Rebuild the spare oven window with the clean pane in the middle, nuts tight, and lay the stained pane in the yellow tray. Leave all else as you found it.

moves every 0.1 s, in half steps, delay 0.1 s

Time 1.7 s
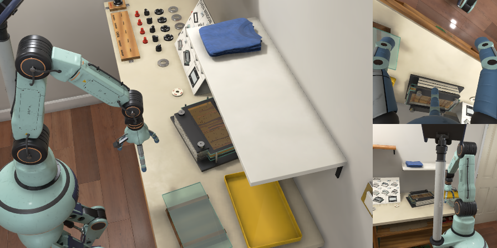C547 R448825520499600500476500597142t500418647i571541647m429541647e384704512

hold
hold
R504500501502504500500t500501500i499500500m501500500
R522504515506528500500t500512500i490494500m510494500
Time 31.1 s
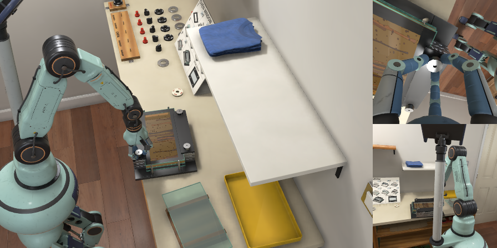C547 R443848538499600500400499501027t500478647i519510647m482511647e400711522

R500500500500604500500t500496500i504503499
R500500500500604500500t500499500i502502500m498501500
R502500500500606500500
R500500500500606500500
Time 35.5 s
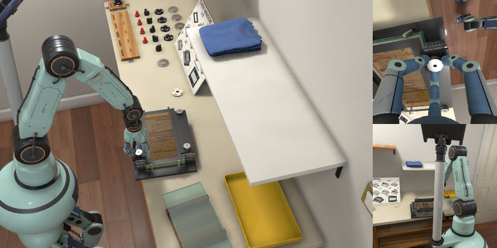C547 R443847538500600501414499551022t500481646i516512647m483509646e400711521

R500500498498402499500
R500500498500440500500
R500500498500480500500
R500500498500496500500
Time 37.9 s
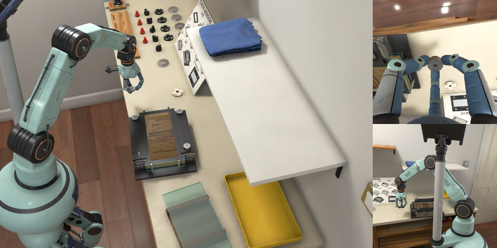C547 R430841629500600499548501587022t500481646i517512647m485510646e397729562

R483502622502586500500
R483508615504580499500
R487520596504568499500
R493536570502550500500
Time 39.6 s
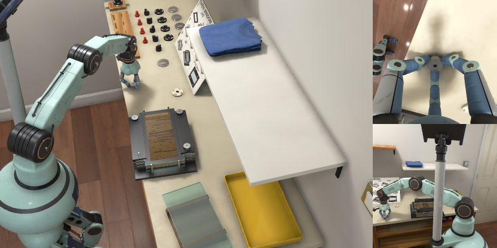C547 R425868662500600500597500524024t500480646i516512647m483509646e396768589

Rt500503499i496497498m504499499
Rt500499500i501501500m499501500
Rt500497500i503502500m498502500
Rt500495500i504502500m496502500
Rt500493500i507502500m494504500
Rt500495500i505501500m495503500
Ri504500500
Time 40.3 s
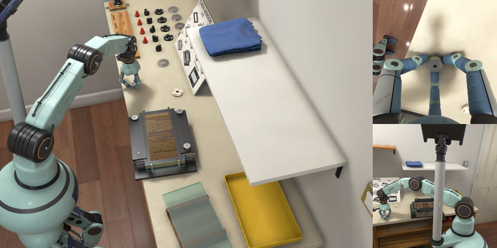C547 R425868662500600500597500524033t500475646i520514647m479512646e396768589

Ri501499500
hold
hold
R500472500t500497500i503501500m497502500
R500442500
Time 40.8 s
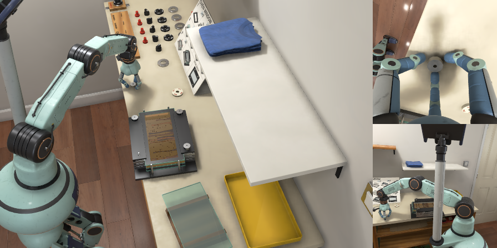C547 R425868662500600500597500524039t500472646i524514647m476514646e396768589

R500422498t500497500
R501416498
R504420491500506500500
R512428481500514500500
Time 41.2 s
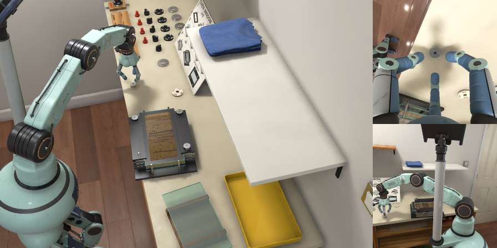C547 R425853662501600500597499524046t500469646i527515647m473516646e395759586

R525446459498530500500
R539464435498546500500
R550482411500560502500
R559492397500570502500
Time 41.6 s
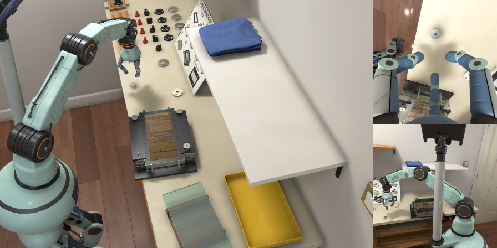C547 R429841656501600500600499507046t500469646i527515647m473516646e397747579

R560498392498574500500
R562500392498576500500
R562500394498576500500
R563500390498578500500
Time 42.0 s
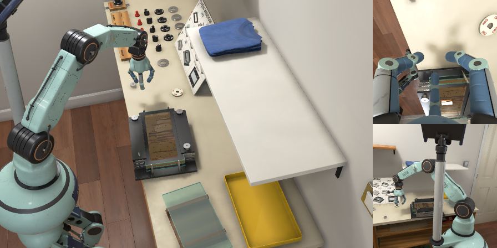C547 R443840630500600500586500449046t500469646i527515647m473516646e403735565

R562500392500576500500
R562500392500576500500
R562500392498576500500
R561500390498576500500
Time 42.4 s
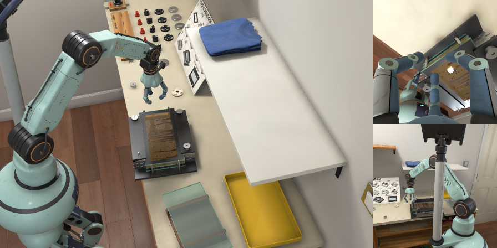C547 R457840606500600501543501410046t500469646i527515647m473516646e408729552

R562500392498574499500
R564500391498576499500
R561500390498576500500
R561500390498576500500
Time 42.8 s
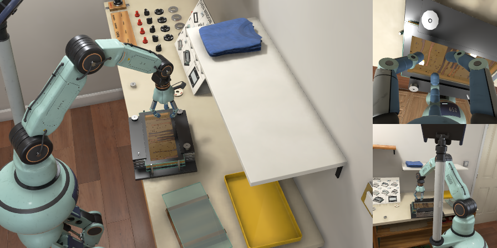C547 R471840583500600500487500401046t500469646i527515647m473516646e413726541

R562500392498574500500
R560500394500574500500
R555500406500566498500
R545500423498552499500
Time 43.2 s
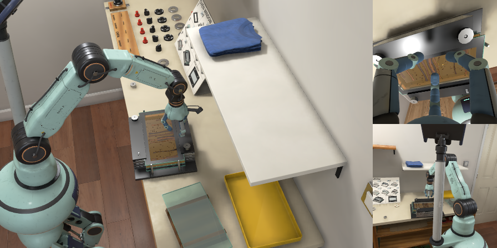C547 R484840559499600501435500424046t500469646i527515647m473516646e419727531

R530500447498536499500
R517500469498522500500
R507500488500510500500
hold
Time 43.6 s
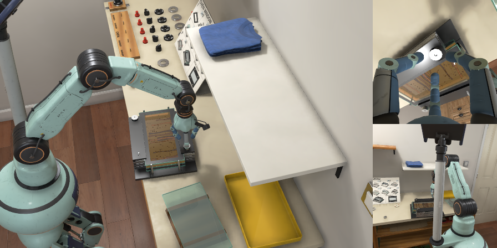C547 R491840546499600500415499447046t500469646i527515647m473516646e422728526

R500500500
hold
R500502500
R500514500
R500528500
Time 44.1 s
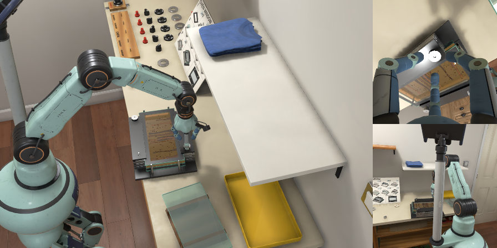C547 R492840546500600500415500448046t500469646i527515647m473516646e422728526

R500534500
R500534500
R500526500
R500518500
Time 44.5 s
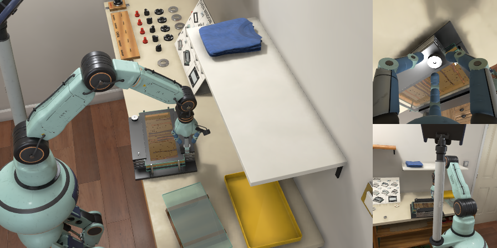C547 R492846546499600500415500448046t500469646i527515647m473516646e425731526

R500508500
hold
hold
Rt500505500i495497499m504498500
R500500500500498500500
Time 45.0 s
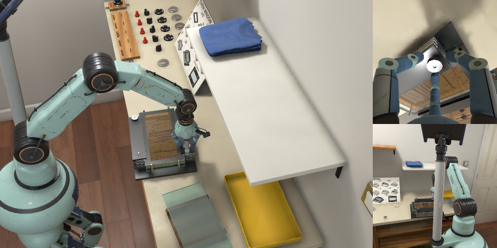C547 R492849546500600500415500448046t500469646i527515647m473516646e426732527

Rt500505500i495498500m504498500
R500500500500498500500t500505500i496498500m504497500
Rt500504500i496498500m504497500
R500500500500498500500t500505500i496498500m504497500
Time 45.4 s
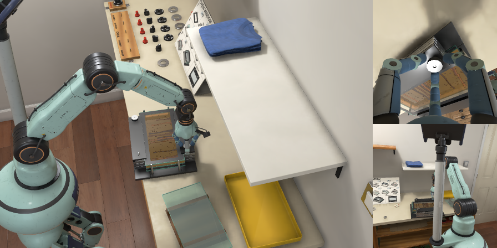C547 R492849546500600500415500447034t500475646i522512647m478513646e426732527

R500500500500496500500t500505500i496498500m504498500
R500500500500496500500t500505500i496498500m504498500
R500500500498488500500t500499500i498499500m500501500
R500500500498476500500t500508496i490494495m510494495
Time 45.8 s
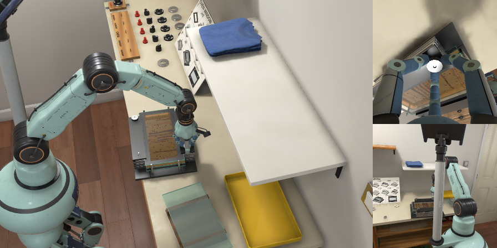C547 R492849546500600500417500445026t500479647i518511647m481511647e426732527

R500500500500464500500t500516492i481488489m520489489
R500500500500456500500t500522489i475484483m527485483
R500500500500446500500
R500500500500434500500m525486484
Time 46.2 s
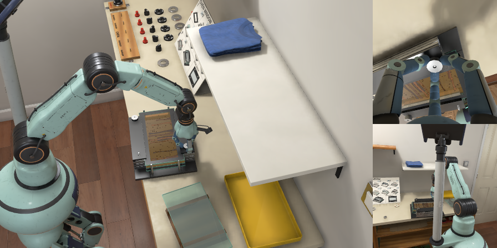C547 R492849546499600499433499426023t500481646i516510646m483510646e426733527

R500498500500416500500
R500498500500402500500
R500498498500394500500
R500498498500394500500
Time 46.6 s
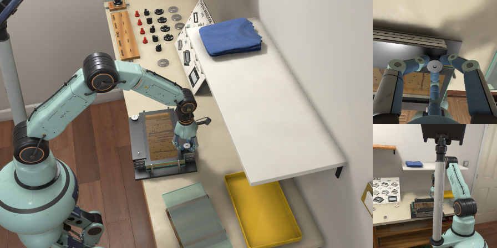C547 R492849546500600499488499401022t500481646i516510646m483510646e426733527

R500498498500394500500
R500498498500394500500
R500498498500394500500
R500498498500394500500
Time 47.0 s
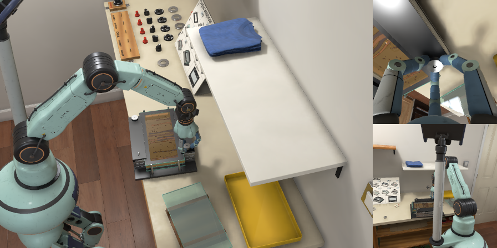C547 R492849546500600500563500423022t500481646i516509646m483510646e426732527

R501498498500394500500
R501498498500396500500
R501498498500394500500
R502498500500394500500
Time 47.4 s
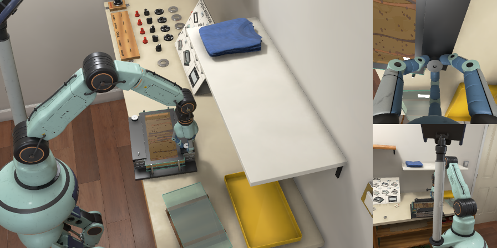C547 R492849546500600500598500482022t500481646i517509646m484510646e426732527

R502498500500396500500
R501498498500396498500i475486483m523485484
R501498498500394498500
R502498500500394500500
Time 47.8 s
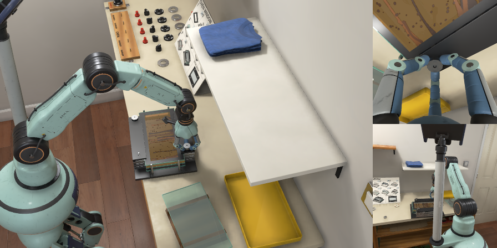C547 R491849546500600500575500566022t500481646i517509646m484510646e426732527

R502498500500392500500
R502498500500394500500
R502498500500394500500
R502498500500394498500
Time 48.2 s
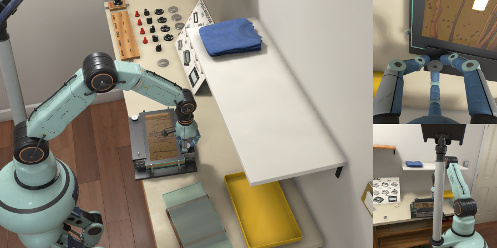C547 R491849546499600500505500600022t500481646i517509646m484510646e426732527

R502498500500394498500
R502498500500394500500
R502498500500394500500
R500498500500394498500
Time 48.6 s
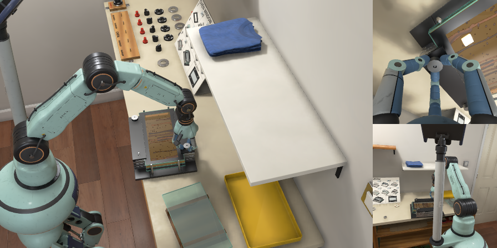C547 R492849546500600500439500580022t500481646i516509646m483510646e426733527

R500498500500394498500
R502498500500400500500
R502498500500438500500
R500500500500478500500
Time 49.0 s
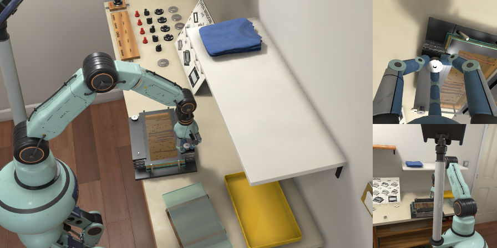C547 R492849546500600500400500504022t500481646i516510646m483510646e426732527

hold
hold
Rt500515492i481489488m518488489
R500498500500510500500t500505498i493496497m507496497
R500498500500548500500t500499500i501500500m499500500
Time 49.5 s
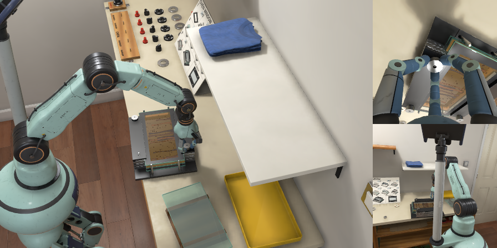C547 R492849546500600500400500494022t500481646i516510646m483510646e426732527

R500500500500588500500t500497500i502502500m497501500
R500500500500606500500t500495500i503503500m496502500
R500500500500608500500t500494500i504504500m495502500
R500500500500608500500t500496500i504503500
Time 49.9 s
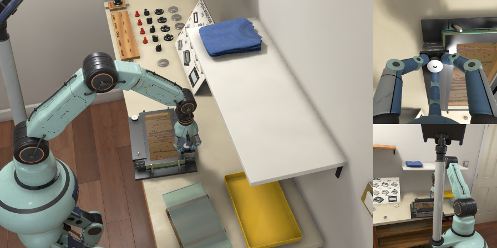C547 R492849546500600500412500548029t500478646i519511646m480512646e426732527

R500500500500610500500i503501500m498501500
R500500500502608500500
R500500500502608500500
R500500500500610502500
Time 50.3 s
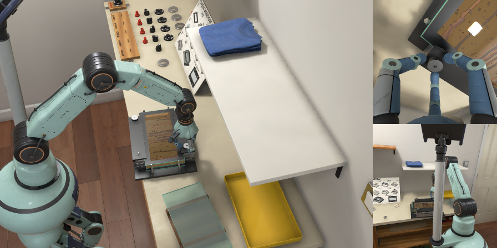C547 R492849546500600500475500597037t500474646i523513646m477513646e426732527

R500500500500608502500
R500500500500608500500
R500500500500608500500
R500500500500610500500
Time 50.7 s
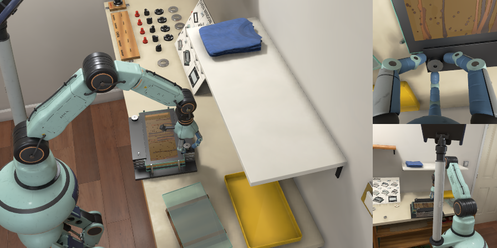C547 R492849546500600500554500584037t500474646i523513646m477513646e426732527

R500500500500608500500
R500500500502610500500
R500500500502608500500
R500500500500610500500
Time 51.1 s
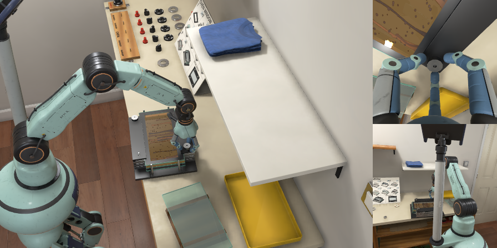C547 R492849546500600500596500527037t500474646i523513646m477513646e426732527

R500500500500608500500
R500500500500608500500
R502500500500608500500
R500500500500608500500
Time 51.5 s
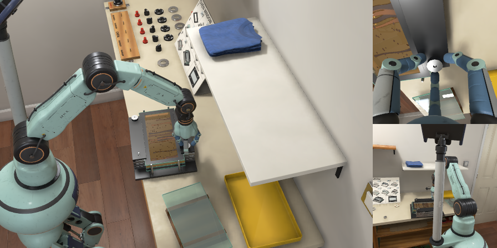C547 R492849546500600500579500439037t500474646i523513646m477513646e426732527

R500500500502610500500
R500500500502610500500
R500500500500610500500
R500500500500610500500
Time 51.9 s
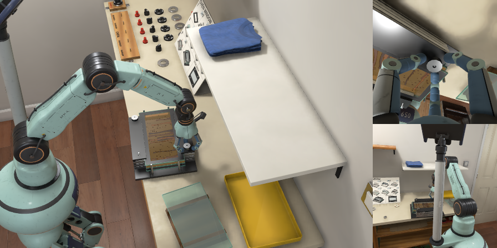C547 R492849546500600500519500402037t500474646i523513646m477513646e426732527

R500500500500608500500
R500500500500608500500
R500500500500602500500
R500500500500564500500
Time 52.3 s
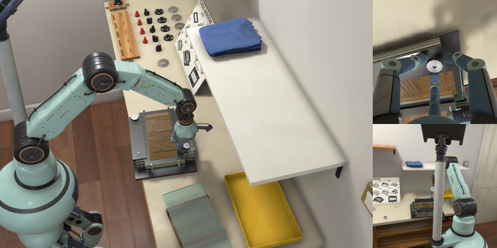C547 R492849546500600500433500426037t500474646i523513646m477513646e426732527

hold
hold
hold
Rt500504500i496498500m504498500
R500500500500498500500
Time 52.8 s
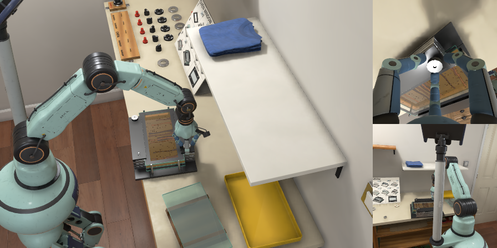C547 R492849546500600500415500448037t500474646i523513646m477513646e426732527

Rt500504500i496498500
R500500500500490500500t500504500i496498500m504498500
R500500500500452500500t500504500i496498500m504498500
R500498500500414500500t500502500i496497500m499500500
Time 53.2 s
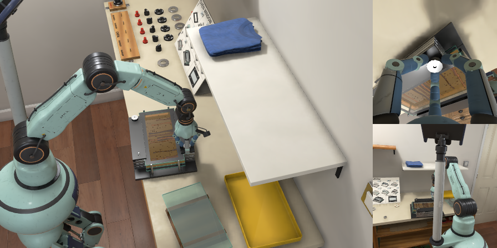C547 R492849546500600500417500445028t500479646i519511646m481511646e426732527

R500498500500396500500i499499499m501499499
R500500500500392500500t500506497i492494495m510495495
R500500500500390500500t500513494i485490491m518491491
R500498500500392500500t500516492i481488489m521489489
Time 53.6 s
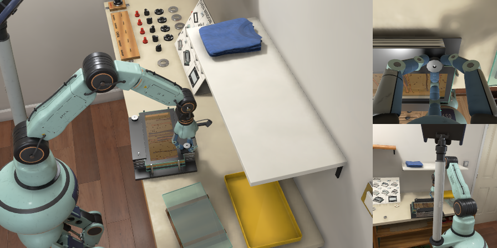C547 R492848546500600500475500403025t500480647i517510646m481510646e426732527

R500498500500390500500
R500498500500392500500
R500498500500392500500
R500498500500390500500
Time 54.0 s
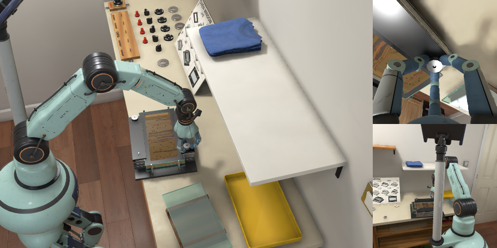C547 R492849546500600500553500415022t500481646i516509646m483510646e426732527

R500498498500390498500
R500498498500390498500
R500498500500390500500
R500498500498392500500
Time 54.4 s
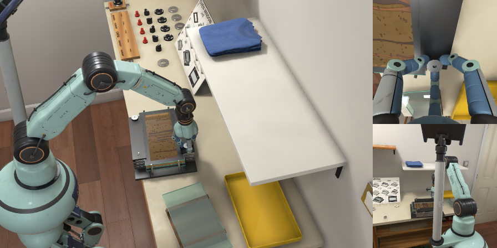C547 R492848546501600500599499483022t500481646i516509646m483510646e425732527

R502498500500390500500
R501498498500392500500
R501498498500390500500
R500498500500392500500m517489490
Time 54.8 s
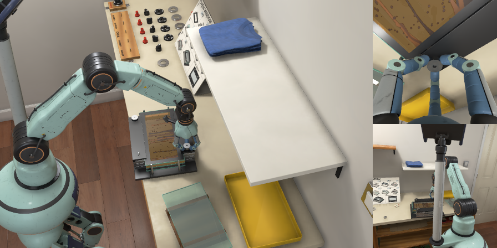C547 R492848546500600501585500552022t500480646i517509646m484510646e426732526

R500498500500390498500
R502498500500392498500
R502498500498390500500
R502500500498390500500
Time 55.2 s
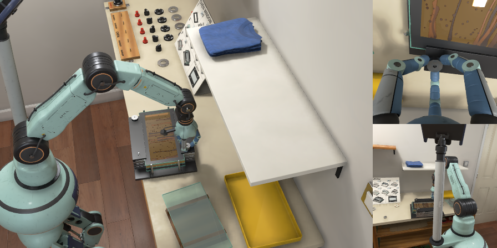C547 R491848546500600501520499598022t500481646i517509646m483510646e426732526

R502500500500392500500
R502498500500392500500
R502498500500390498500
R502500500500392498500
